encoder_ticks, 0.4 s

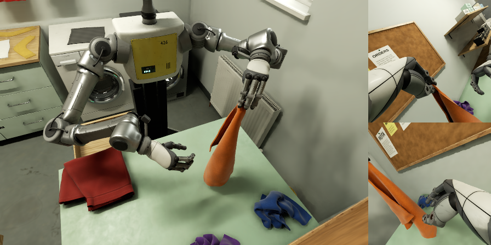R joints 39 46 -32 122 61 -49 76, 623 -49 1120, -13 85 -52, 99 16 0, 31, tips 15 27 135, 25 74 135, 7 74 135, -11 74 131. L joints 60 63 -30 128 58 -55 41, 638 129 1320, 44 -36 -82, -63 53 -57, 0, tips 17 -42 135, 27 -55 136, 7 -54 136, -11 -51 132. Torso joints 780. Base. Camera 978 -244 1748, -59 29 -75, 39 92 5
2486,2569,1679,3431,2740,1491,2915,31,15,27,135,25,74,135,7,74,135,-11,74,131,2725,2769,1706,3507,2707,1417,2510,0,17,-42,135,27,-55,136,7,-54,136,-11,-51,132,780,0,0,2048

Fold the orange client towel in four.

2496,2571,1674,3412,2784,1502,2879,31,15,27,135,25,74,135,7,74,135,-11,74,131,2735,2791,1720,3442,2917,1506,2305,0,23,-86,110,18,-29,122,5,-40,128,-11,-51,132,780,0,0,2048
